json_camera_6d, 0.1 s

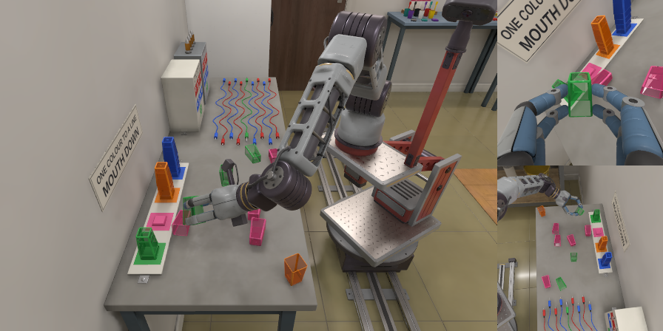R -119 109 740, -75 28 60, 61 -3 79, 31, tips 19 -23 147, 18 23 146, -18 26 147, -18 -26 147. Base. Camera 680, 0 -79 -61
{"arm": {"position": [-0.119, 0.109, 0.740], "rotation": [-0.239, -0.960, 0.147, 0.613, -0.032, 0.789], "gripper": 0.031, "thumb": [0.019, -0.023, 0.147], "index": [0.018, 0.023, 0.146], "middle": [-0.018, 0.026, 0.147], "ring": [-0.018, -0.026, 0.147]}, "base": [0.000, 0.000, 0.000]}

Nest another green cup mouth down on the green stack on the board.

{"arm": {"position": [-0.170, 0.111, 0.732], "rotation": [-0.271, -0.951, -0.150, 0.388, -0.251, 0.887], "gripper": 0.016, "thumb": [0.019, -0.019, 0.145], "index": [0.018, 0.017, 0.144], "middle": [-0.018, 0.017, 0.145], "ring": [-0.018, -0.016, 0.144]}, "base": [0.000, 0.000, 0.000]}
